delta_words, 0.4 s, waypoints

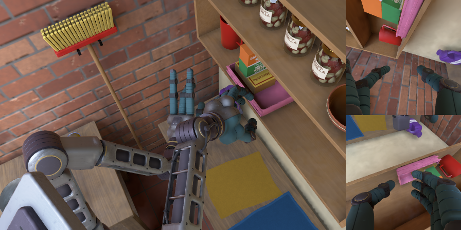R 130 1027 602, 51 66 55, -39 -39 83, 55, tips 0 -42 232, 37 40 234, 0 41 235, -37 40 234. L -49 1153 762, 32 12 94, 25 95 -20, 89, tips 0 60 232, 37 -164 207, 0 -57 235, -37 -164 206. Camera 1798, -11 85 51, 99 13 0

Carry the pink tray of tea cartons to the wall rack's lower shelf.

R right 1 down 2 away 1 tipnear 1 tipleft 1 close 1t500500500i500500500m500500500r500500500 L right 1 down 1 away 1 tipaway 0 open 1t500500500i500500500m500499500r500500500
